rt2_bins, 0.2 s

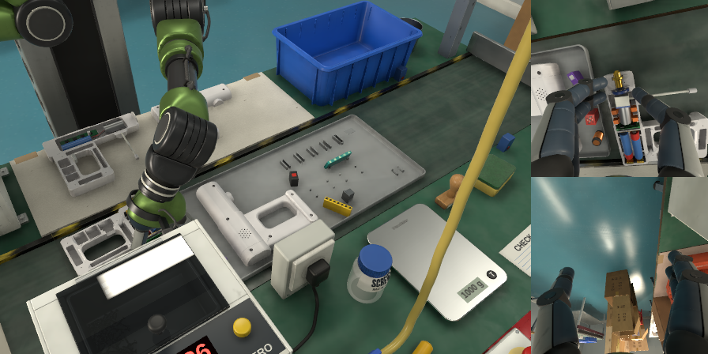R -4 -462 939, -4 -30 -95, 99 -14 0, 126, tips 0 -75 146, 12 74 147, -12 74 147. L 583 -66 803, 22 3 -98, -23 -97 -8, 34, tips 0 26 146, 12 -25 146, -12 -26 147. Base. Camera 1018 -201 1469, -55 41 -72, 57 82 4

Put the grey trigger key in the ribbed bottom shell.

0 128 128 128 128 128 128 0 128 128 128 128 128 128 128 128 128 128 131 131 128 128 128 186 128 127 128 128 128 128 128 129 128 128 128 128
